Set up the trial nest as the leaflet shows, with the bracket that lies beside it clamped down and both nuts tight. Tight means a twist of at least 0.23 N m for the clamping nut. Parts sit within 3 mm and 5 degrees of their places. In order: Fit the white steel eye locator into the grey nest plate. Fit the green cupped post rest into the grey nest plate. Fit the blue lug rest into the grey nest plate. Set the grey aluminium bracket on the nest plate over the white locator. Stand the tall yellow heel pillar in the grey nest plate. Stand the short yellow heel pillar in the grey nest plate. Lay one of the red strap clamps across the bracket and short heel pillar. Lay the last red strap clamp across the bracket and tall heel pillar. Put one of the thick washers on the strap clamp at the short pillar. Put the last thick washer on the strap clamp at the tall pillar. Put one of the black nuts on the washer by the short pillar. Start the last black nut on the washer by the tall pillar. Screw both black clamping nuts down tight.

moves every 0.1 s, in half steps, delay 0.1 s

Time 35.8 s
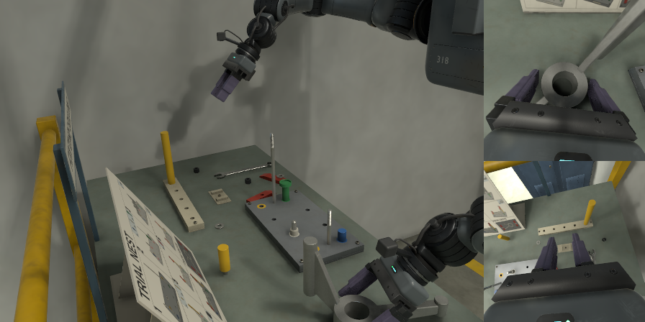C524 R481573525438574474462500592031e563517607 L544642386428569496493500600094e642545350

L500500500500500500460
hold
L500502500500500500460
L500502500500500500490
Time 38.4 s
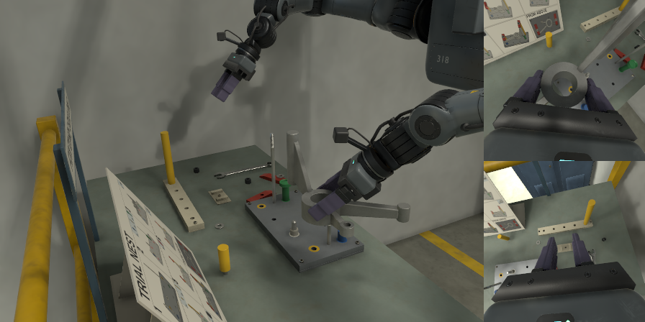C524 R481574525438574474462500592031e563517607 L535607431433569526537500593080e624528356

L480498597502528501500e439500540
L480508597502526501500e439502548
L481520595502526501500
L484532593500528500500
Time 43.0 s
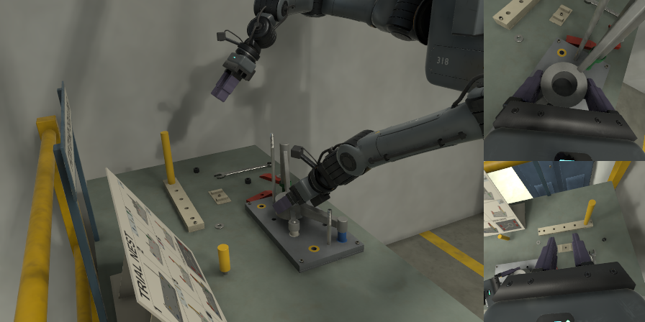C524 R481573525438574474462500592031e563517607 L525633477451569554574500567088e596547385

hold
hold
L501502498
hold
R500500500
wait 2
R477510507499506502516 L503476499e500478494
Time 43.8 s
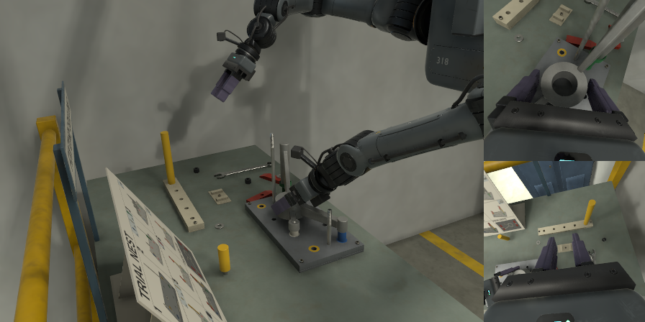C524 R481573525438574474462500592031e563518607 L525633477451569554574500567092e596547385

R452520514499510504500 L506450494
R427530519498514506500 L507430485500498500500
R410538527498518508500 L510422474500494500500
R404540531497520510500 L514432442499484497500
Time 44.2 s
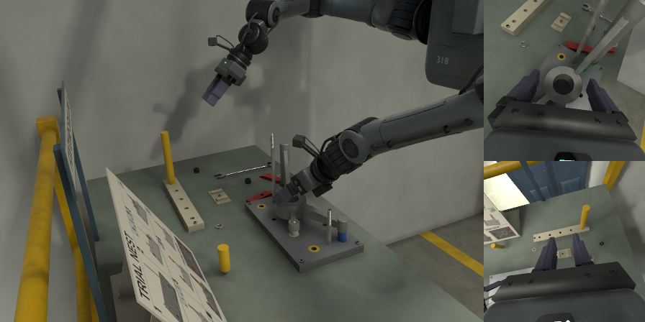C524 R472578528435572478468500595031e560518604 L527624475451569553574500568092e597541381

R405540529499520510500e462504459 L517454411499476497500
R415538526500518508500e465502458 L517468397499472497500
R426532521498514508500 L517474390499470497500
R448530513498510506500 L519474393499470497500e561474446
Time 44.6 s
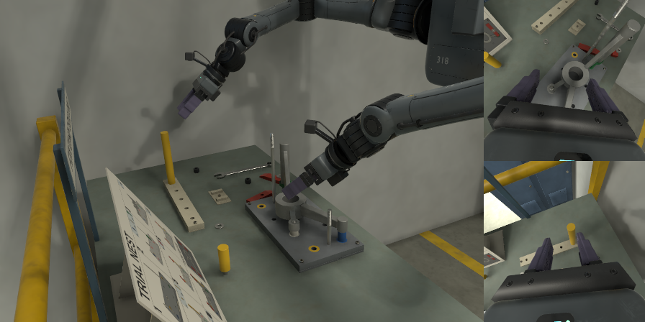C524 R449588535427568488484500599047e551520593 L531611455443570542559500581092e611531365

R469526505 L519474391499470497500e565472451
R487514500 L519474391498470499500e564478455
L519476393499470497500e569480461
L519476393499470497500e569482465
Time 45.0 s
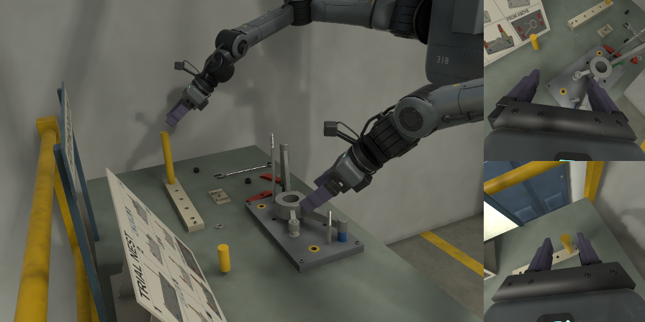C524 R443592536426566490487500599047e548521591 L534606433436571529541500591092e622527357

L519474391499468497500e570482469
L520474389499468497500e565486474
R500500500 L519476391499470497500e565486478
L519476393501470498500e564486482
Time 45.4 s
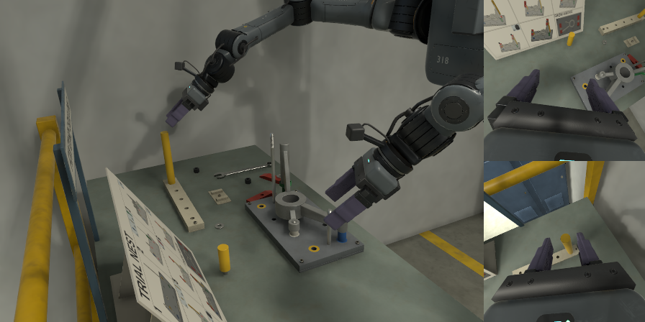C524 R443592536426566490487500599047e548521591 L539600409432572513518500598092e638523350

L521474391501470498500
L521474391499470497500
L521476393499470497500
L518478401499472497500
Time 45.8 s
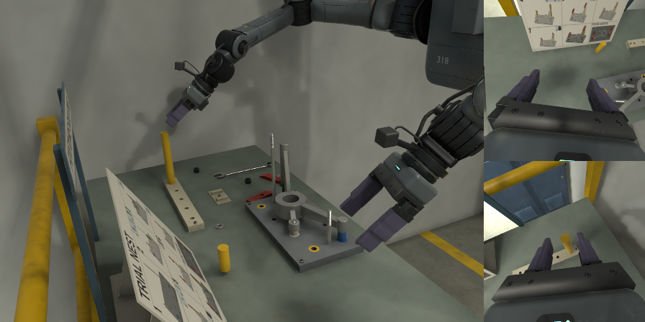C524 R443592536426566490487500599047e549521591 L544594385432573497495500600092e652521347

L516480415499474497500
L511484438501482498500
L509490459501488498500
L507496479
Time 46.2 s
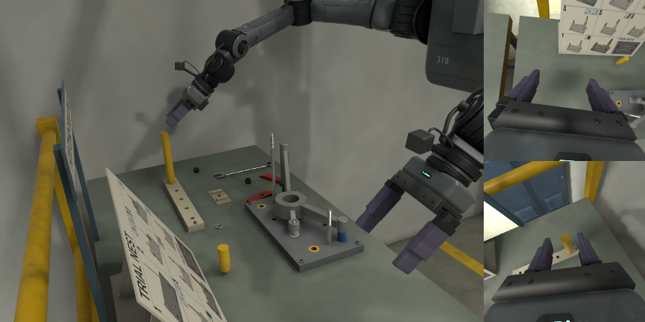C524 R443592536426566490487500599047e549521591 L547590366435574485477500597092e660521346

hold
hold
hold
R492514500
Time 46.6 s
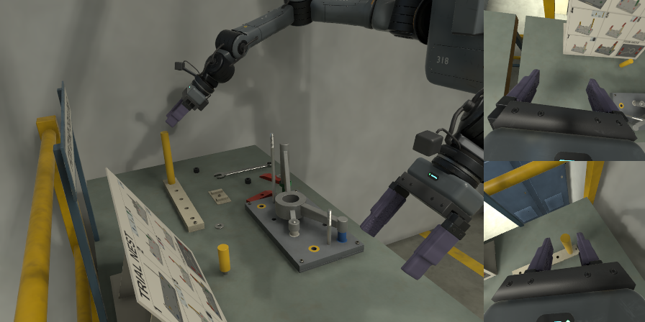C524 R443592536426566490487500599047e549521591 L548589363436575483475500597092e661521346

R484526499
R482530497
R482528497
R484528499
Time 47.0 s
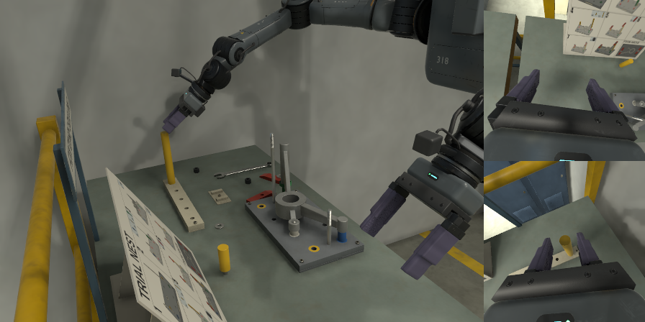C524 R440597536426566490487500599047e547523588 L548589363436575483475500597092e660521346

R486528498
R488524498
R488520498
hold
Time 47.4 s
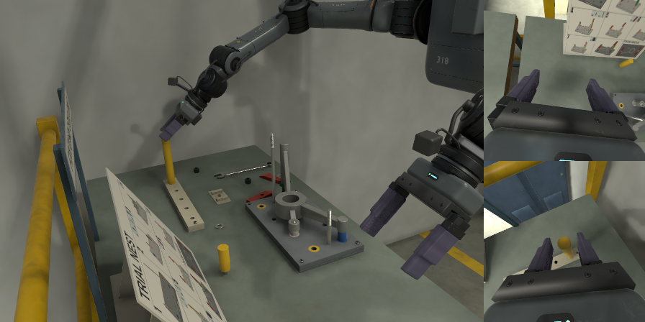C524 R437603535426566490487500599047e544526584 L548589363436575483475500597092e660521346

hold
R500500500
R500500500500500500460
R500500500500500500460
R500500500500500500460
